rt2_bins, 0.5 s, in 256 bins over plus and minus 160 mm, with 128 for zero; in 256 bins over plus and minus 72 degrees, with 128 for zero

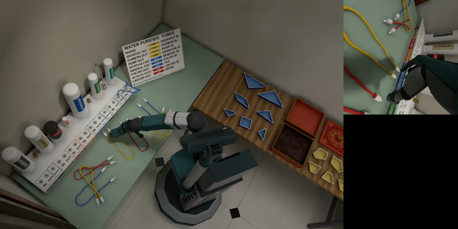R 398 444 70, 58 -6 -81, -14 98 -17, 49, tips 15 3 125, 15 90 125, 6 44 74. Base. Camera -260 534 1580, 38 -26 -89, -37 -92 11

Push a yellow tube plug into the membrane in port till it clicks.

0 128 128 125 127 127 130 124 128 128 128 128 128 128 128 128 128 128 128 128
